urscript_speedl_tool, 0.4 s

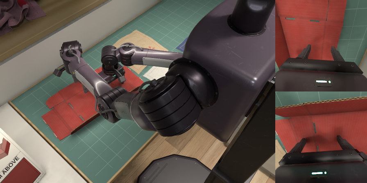R -94 965 767, -1 100 1, -75 0 -67, 110. L -230 928 750, 3 100 -4, -66 5 75, 70. Base. Camera 979, 2 79 61, 100 -3 0

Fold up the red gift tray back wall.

speedl(in_tool([0.000, 0.000, 0.000, 0.00, 0.00, 0.00]), a=5) # right
rq_move(0) # right
speedl(in_tool([0.016, 0.008, -0.001, 0.04, 0.01, -0.01]), a=5) # left
rq_move(0) # left
set_base([0.000, 0.000, 0.000])
